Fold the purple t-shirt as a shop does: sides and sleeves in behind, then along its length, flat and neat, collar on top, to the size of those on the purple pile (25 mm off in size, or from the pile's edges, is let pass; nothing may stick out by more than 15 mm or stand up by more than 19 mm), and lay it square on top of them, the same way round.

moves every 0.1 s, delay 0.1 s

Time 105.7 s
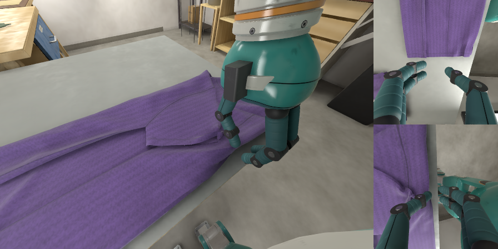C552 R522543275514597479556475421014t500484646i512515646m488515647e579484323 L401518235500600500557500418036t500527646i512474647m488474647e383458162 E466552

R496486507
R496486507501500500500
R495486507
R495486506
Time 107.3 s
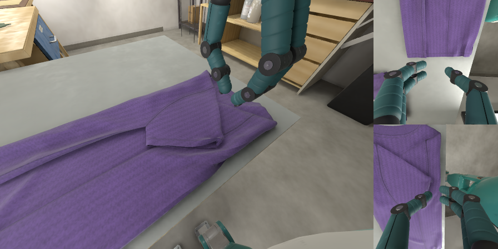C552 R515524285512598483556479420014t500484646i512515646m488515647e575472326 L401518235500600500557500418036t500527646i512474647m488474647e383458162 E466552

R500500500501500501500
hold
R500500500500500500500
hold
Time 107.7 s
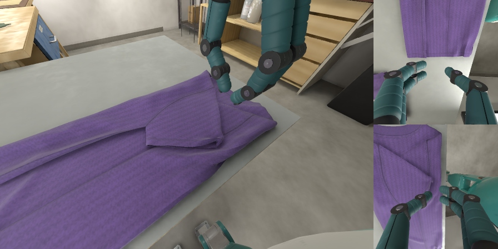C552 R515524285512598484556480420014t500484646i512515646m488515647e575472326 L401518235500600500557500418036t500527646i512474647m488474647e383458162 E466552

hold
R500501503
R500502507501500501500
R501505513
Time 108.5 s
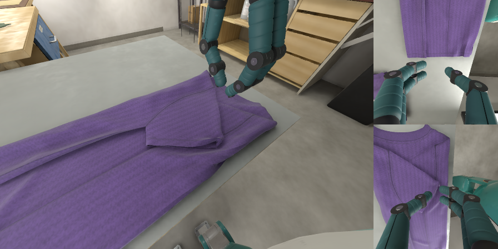C552 R515527295509599487557484419014t500484646i512515646m488515647e582472325 L401518235500600500557500418036t500527646i512474647m488474647e383458162 E466552

R502510531503500502500
R502511531503500502500
R501511530504500503500
R501511531504500503500
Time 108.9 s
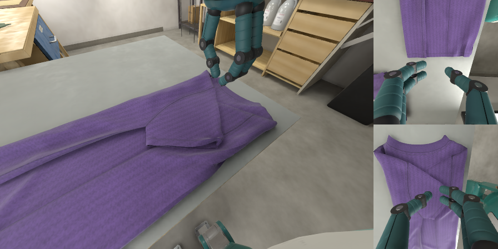C552 R516531307507599491557489419014t500484646i512515646m488515647e586472324 L401518235500600500557500418036t500527646i512474647m488474647e383458162 E466552

R501511531504500502500
R502511531504500502500
R502510529504500503500
R502509526504500502500
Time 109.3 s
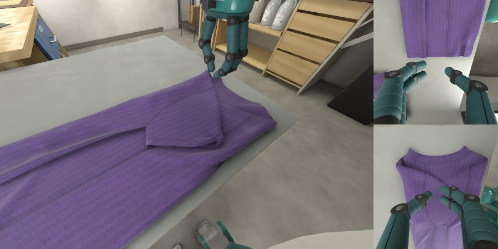C552 R516536322502600497557496418014t500484646i512515646m488515647e590472322 L401518235500600500557500418036t500527646i512474647m488474647e383458162 E466552

R501507522503500502500
R500505515
R500503509501500501500
R500502504
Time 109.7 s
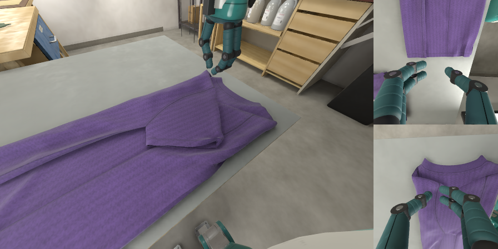C552 R517539330500600500557500418014t500484646i512515646m488515647e590472322 L401518235500600500557500418036t500527646i512474647m488474647e383458162 E466552

hold
hold
hold
R499502499499500499500
R498504498497500497500
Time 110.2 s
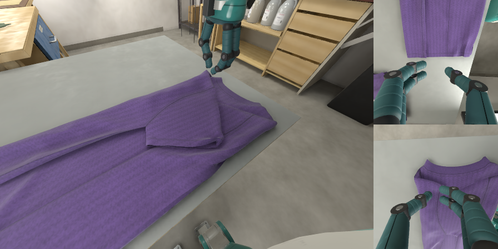C552 R517539331500600500558500418014t500484646i512515646m488515647e590473322 L401518235500600500557500418036t500527646i512474647m488474647e383458162 E466552

R499506498496500497500
R500507499
R501509499498500499500
R501510499497500498500
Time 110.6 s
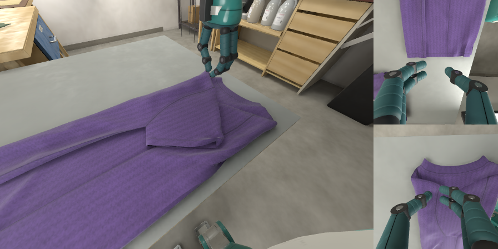C552 R516542330503600496558495418014t500484646i512515646m488515647e588475322 L401518235500600500557500418036t500527646i512474647m488474647e383458162 E466552

R500513499497500497500
R500515501497500497500
R499516503497500498500
R497514505497500499500
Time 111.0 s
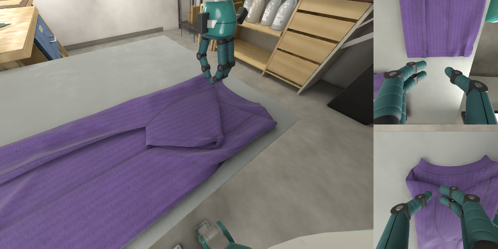C552 R517548330507599491557489419014t500484646i512515646m488515647e585478323 L401518235500600500557500418036t500527646i512474647m488474647e383458162 E466552

R492509510
R489504515
R488502516
R489501516
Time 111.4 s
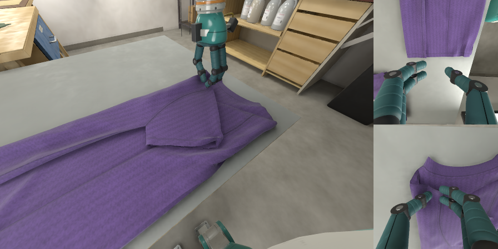C552 R514551334508599489557486419014t500484646i512515646m488515647e581481323 L401518235500600500557500418036t500527646i512474647m488474647e383458162 E466552

R489500516t500499500
R489498515
R493492510501500500500
R497487505502500500500e499490503
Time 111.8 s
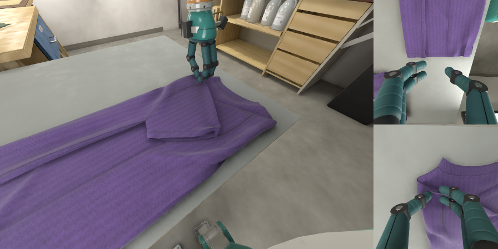C552 R508551341508599489557486419014t500484646i512515646m488515647e574481325 L401518235500600500557500418036t500527646i512474647m488474647e383458162 E466552

R501483500502500501500
R502481497502500502500
R503481496503500502500
R503482496
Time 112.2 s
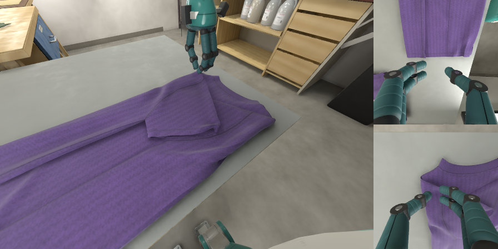C552 R509543341506600492557490419014t500484646i512515646m488515647e577476325 L401518235500600500557500418036t500527646i512474647m488474647e383458162 E466552

R503482496502500501500
R502482495502500502500
R503483495
R504483494501500501500
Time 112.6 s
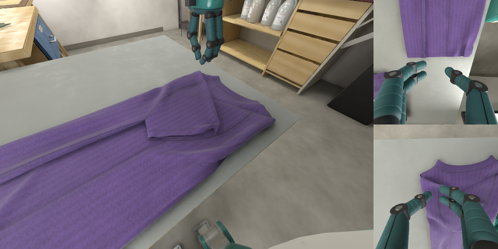C552 R510536339503600495558494418014t500484646i512515646m488515647e581472325 L401518235500600500557500418036t500527646i512474647m488474647e383458162 E466552

R505483494501500501500
R505483494501500501500
R505483493501500501500
R505483492502500501500
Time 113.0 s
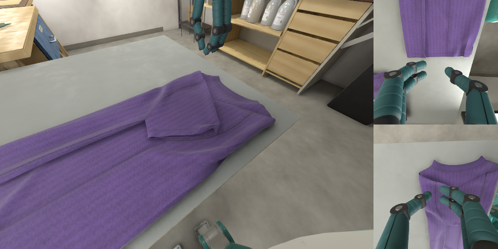C552 R512528336502600497558497418014t500484646i512515646m488515647e585468324 L401518235500600500557500418036t500527646i512474647m488474647e383458162 E466552

R505483492
R505483492501500501500
R505484493
R506486492
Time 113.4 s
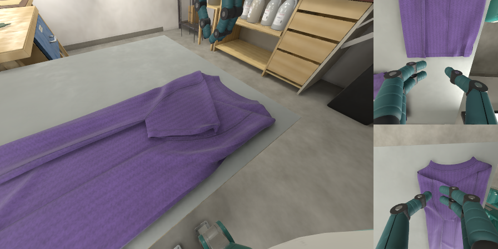C552 R514522333501600500558499418014t500484646i512515646m488515647e587465324 L401518235500600500557500418036t500527646i512474647m488474647e383458162 E466552

R505488493500500500500
R504490494
R504492495501500500500
R503493496
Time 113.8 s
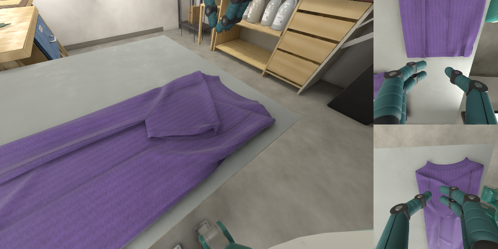C552 R516516330500600500558500418014t500484646i512515646m488515647e590462323 L401518235500600500557500418036t500527646i512474647m488474647e383458162 E466552

R502495497500500500500
hold
R501499499
hold
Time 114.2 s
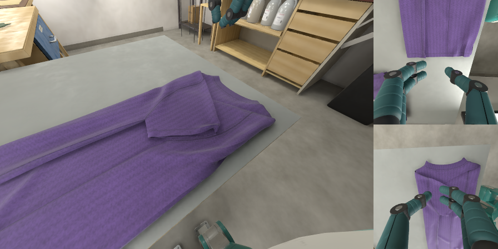C552 R517514329500600501558501418014t500484646i512515646m488515647e591461322 L401518235500600500557500418036t500527646i512474647m488474647e383458162 E466552

R500500500
hold
L500500499t500497500i500503500m500503500
L501502498t500494498i500504499m500504499
L503504497t500498500i500503500m500503500
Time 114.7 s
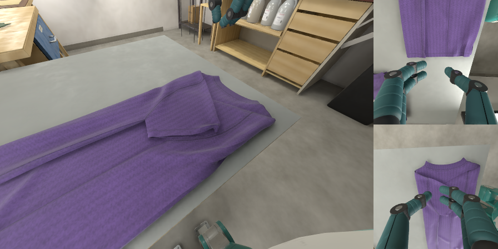C552 R517514329500600501558500418014t500484646i512515646m488515647e591461322 L401518234500600500557500418031t500524646i512476647m488476647e383458161 E466552

L505507494m500501500
L507510491
L510514489
L512517487501500501500
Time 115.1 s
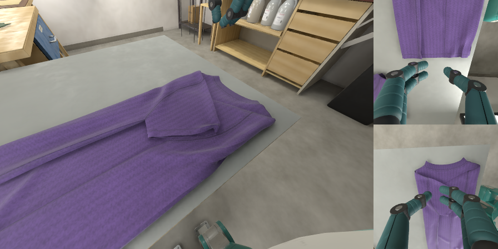C552 R517514329500600501558500418014t500484646i512515646m488515647e591461322 L404522231500600500557500418030t500524646i512477647m488477647e384458159 E466552

L513518486
L512518486
L512518486501500500500
L512518485
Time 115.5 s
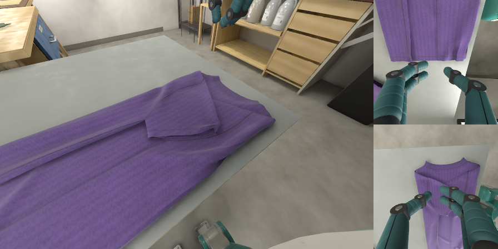C552 R517514329500600501558500418014t500484646i512515646m488515647e591461322 L408529226499600501557502418030t500524646i512477647m488477647e385458156 E466552

L512517485
L512517486
L510514489501500500500
L509512491
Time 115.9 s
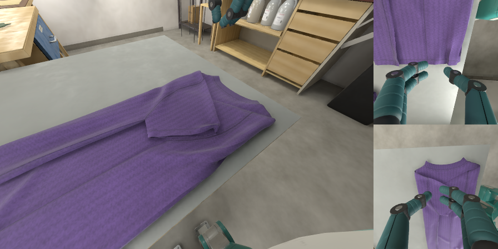C552 R517514329500600501558500418014t500484646i512515646m488515647e591461322 L413537220499600502557502418030t500524646i512477647m488477647e386459152 E466552

L508510493e503521492
L507509494500501500500e506540487
L504507496e508546487
L502504497500500501500e510544488
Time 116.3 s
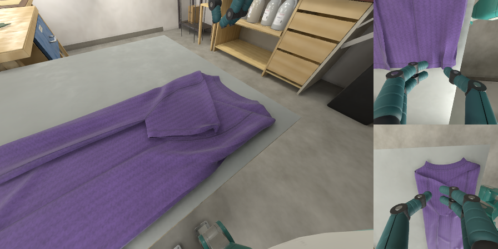C552 R517514329500600501558500418014t500484646i512515646m488515647e591461322 L417541217499600503556503417030t500524646i512477647m488477647e387468148 E466552

L502504498e515553489
L502503503502502502500e526573494
L502504501e541589500
L501504493499498500500e551587504
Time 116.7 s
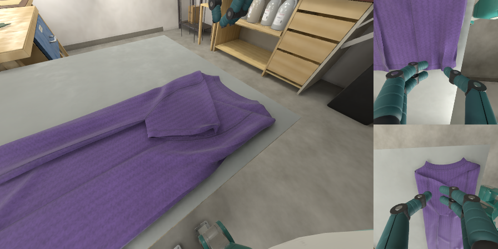C552 R517514329500600501558500418014t500484646i512515646m488515647e591461322 L417542217498600505555505416030t500524646i512477647m488477647e395491144 E466552

L501505490498496500500e539553503
L502506493498498500500e519522501
L500504498e506506500
L500505500e506506500
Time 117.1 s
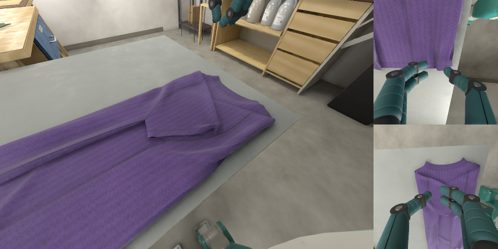C552 R517514329500600501558500418014t500484646i512515646m488515647e591461322 L418544214498600503557503418030t500524646i512477647m488477647e411516144 E466552

L501507501501500501500e510509499
L502509500502500501500e513510497
L502510499502500501500
L501509499502500502500
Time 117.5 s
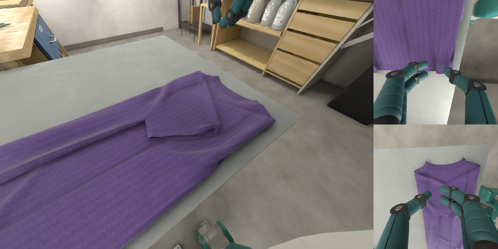C552 R517514329500600500558500418014t500484646i512515646m488515647e591461322 L418548214497600504557505418030t500524646i512477647m488477647e414519143 E466552

L501510500e501496491
L501510500501500501500e499493491
L500508500501500501500e497492492
L500505500501500501500t500502500i500497500m500497500e496492493
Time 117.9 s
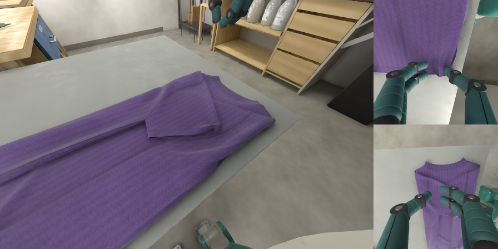C552 R517514329500600501558501418014t500484646i512515646m488515647e591461322 L418552214495600507557508418030t500524646i512477647m488477647e415518140 E466552

L499503501t500503500e493492497
L499500502500500500500t500504500i500496500m500496500e491492500
L498500502t500504500i500496500m500496500e491493502
L498500503500501499500e492493503
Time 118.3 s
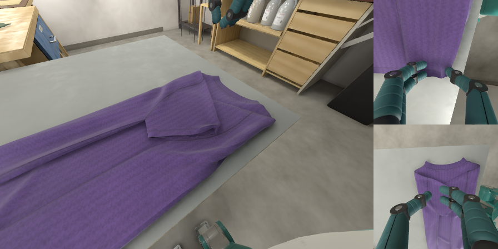C552 R517514329500600501558500418014t500484646i512515646m488515647e591461322 L418552214495600507557508418036t500528646i512474647m488474647e413514138 E466552

L498500503499500499500t500504500i500496500m500496500e491492503
L498499503499500499500i500496500e491492504
L498500503t500505500i500495500m500495500e492492503
L498501502t500503500e492492502
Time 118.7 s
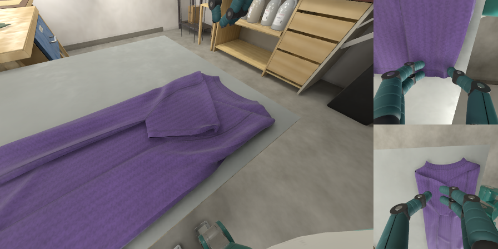C552 R517514329500600501558501418014t500484646i512515646m488515647e591461322 L417553215496600505557507418045t500532646i512470647m488470647e409511140 E466552

L498500503t500505500i500495500m500495500e492492503
L499500503e492492503
L499499503500500499500t500506500i500495500m500494500e493492504
L498500502499500499500m500496500e493492503
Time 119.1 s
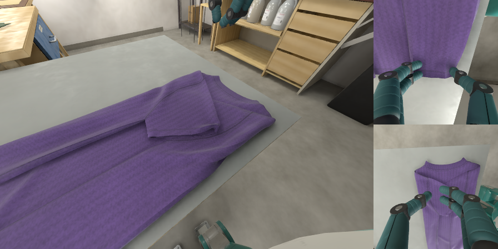C552 R517514329500600501558501418014t500484646i512515646m488515647e591461322 L416552217496600505557506418056t500537646i512464647m488465647e405507141 E466552

L498501502t500506500i500494500m500494500
L498500503t500503500i500496500m500496500
L498500503t500505500i500494500m500494500
L498500502
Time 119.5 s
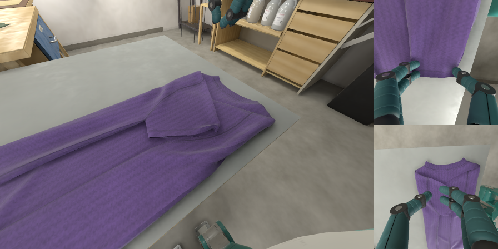C552 R517514329500600501558500418014t500484646i512515646m488515647e591461322 L416553218497600504557505418066t500542646i512459647m488459647e403506143 E466552

L499500501
hold
L499496501e496496503
L499491502499500500500e490489505
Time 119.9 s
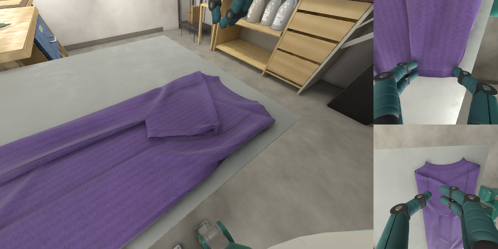C552 R517514329500600501558500418014t500484646i512515646m488515647e591461322 L415552218497600504557505418071t500545646i512457647m488457647e402505143 E466552

L498482504e482478508
L496474506500500499500e478469510
L496470506499500499500e479469512
L495467507499500499500e481467513
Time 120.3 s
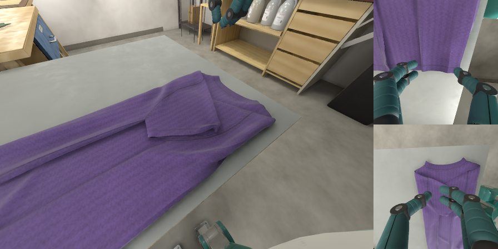C552 R517514329500600500558500418014t500484646i512515646m488515647e591461322 L414542220497600503557504418071t500545646i512456647m488456647e394494147 E466552

L495466507499500499500e483467513
L495467507e485467512
L495466507499500499500e488472512
L495466507499500499500e491472511
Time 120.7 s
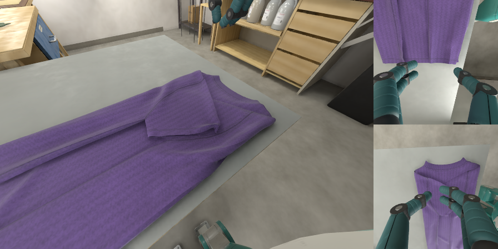C552 R517514329500600501558500418014t500484646i512515646m488515647e591460322 L412527223498600502557503418071t500545646i512456647m488456647e388480152 E466552

L495469507e492472510
L496472506499500499500e494477509
L497480504e496485507
L498487503e498488504
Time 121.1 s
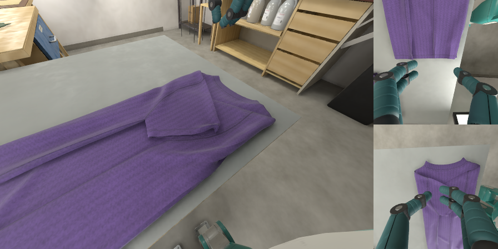C552 R517514329500600501558500418014t500484646i512515646m488515647e591461322 L410516225499600501557501418071t500545646i512456647m488456647e385472156 E466552

L499494501
hold
hold
hold
hold
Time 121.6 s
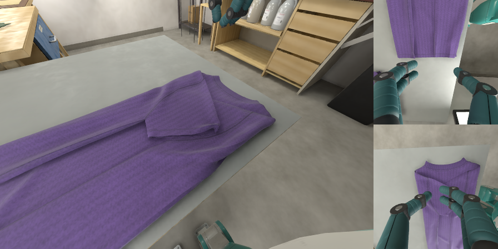C552 R517514329500600501558500418014t500484646i512515646m488515647e591461322 L410514226500600501557501418071t500545646i512456647m488456647e385469156 E466552

B496505495
B489513486
B482521477
B478527472
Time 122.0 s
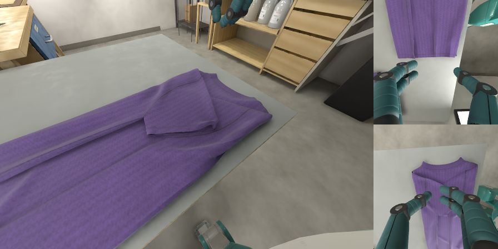C552 R517514329500600500558500418014t500484646i512515646m488515647e590460324 L410514226500600500557500418071t500545646i512456647m488456647e385469156 E466552

B476531469
B476530468
B479526472
B484519480
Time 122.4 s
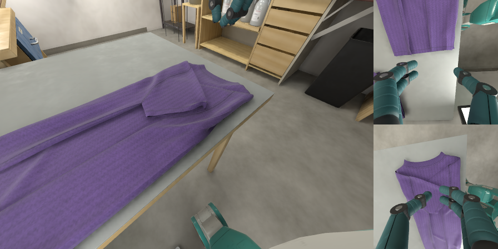C552 R517514329500600501558501418014t500484646i512515646m488515647e591461325 L410514226500600501557501418071t500545646i512456647m488456647e386469157 E466552

B491510489
hold
B500500499
B500501499
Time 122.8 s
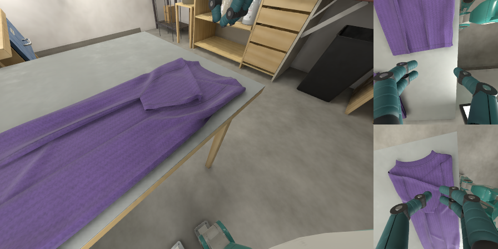C552 R517514329500600501558501418014t500484646i512515646m488515647e591461322 L410514226500600501557501418071t500545646i512456647m488456647e385469156 E466552

B499502498
B498503497
B497504496
B496505496
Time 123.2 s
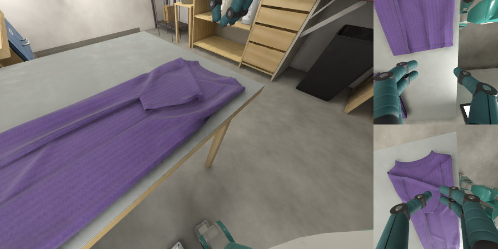C552 R517514329500600501558500418014t500484646i512515646m488515647e591461322 L410514226500600501557501418071t500545646i512456647m488456647e385469156 E466552

B495505495
B495505494
B495506493
B495506493
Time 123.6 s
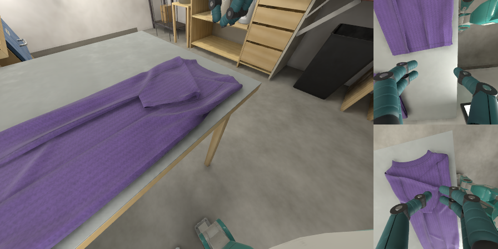C552 R517514329500600501558500418014t500484646i512515646m488515647e591461322 L410514226500600501557501418071t500545646i512456647m488456647e385469156 E466552

B494507493
B494507492
B494508492
B493508492
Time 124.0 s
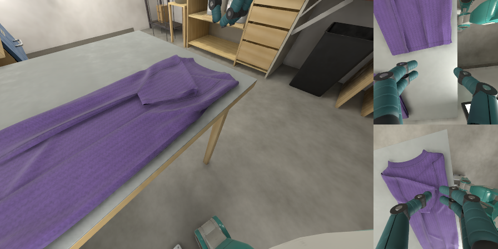C552 R517514329500600501558500418014t500484646i512515646m488515647e591461322 L410514226500600501557501418071t500545646i512456647m488456647e385469156 E466552

B493508491
B493508491
B493509491
B493509491
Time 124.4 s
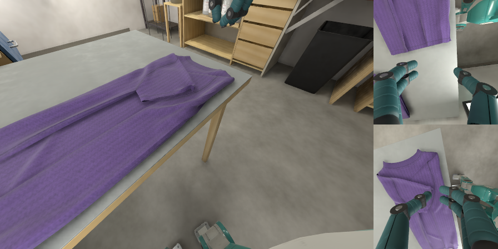C552 R517514329500600501558500418014t500484646i512515646m488515647e591461322 L410514226500600501557501418071t500545646i512456647m488456647e385469156 E466552

B493508491
B493508491
B493508492
B493508492
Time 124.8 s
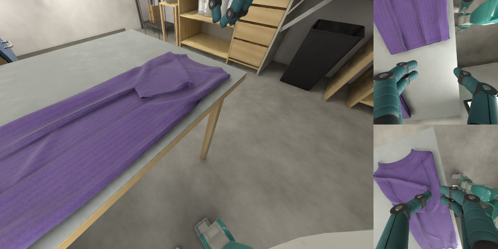C552 R517514329500600501558500418014t500484646i512515646m488515647e591461323 L410514226500600501557501418071t500545646i512456647m488456647e385469156 E466552

B494507492
B494507492
B494507492
B495506493
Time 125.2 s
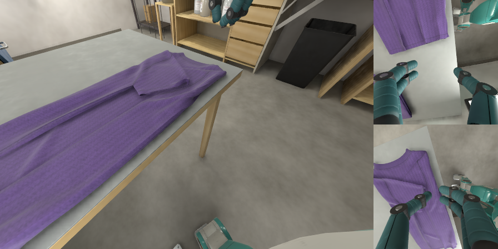C552 R517514329500600501558500418014t500484646i512515646m488515647e591461323 L410514226500600501557501418071t500545646i512456647m488456647e385469156 E466552

B495506494
B496505495
B496505495
B497504495
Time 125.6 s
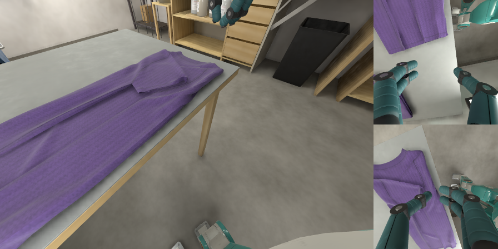C552 R517514329500600501558500418014t500484646i512515646m488515647e591461323 L410514226500600501557501418071t500545646i512456647m488456647e385469156 E466552

B497503496
B498503497
B498502498
hold
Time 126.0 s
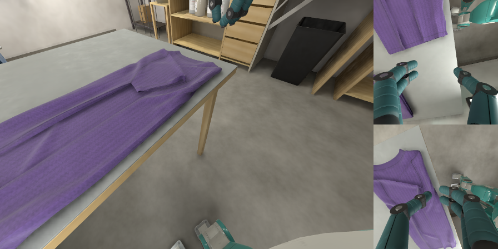C552 R517514329500600501558500418014t500484646i512515646m488515647e591461322 L410514226500600501557501418071t500545646i512456647m488456647e385469156 E466552

hold
hold
hold
hold
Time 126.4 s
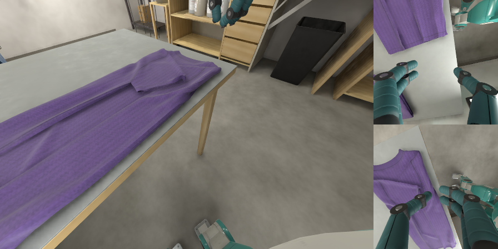C552 R517514329500600501558500418014t500484646i512515646m488515647e591461322 L410514226500600501557501418071t500545646i512456647m488456647e385469156 E466552

hold
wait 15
R500503500 L500503500
R500512500499500499500e498515505 L500511500499500499500e497505502
R500522500498500499500e497527509 L500520500498500499500e494509503
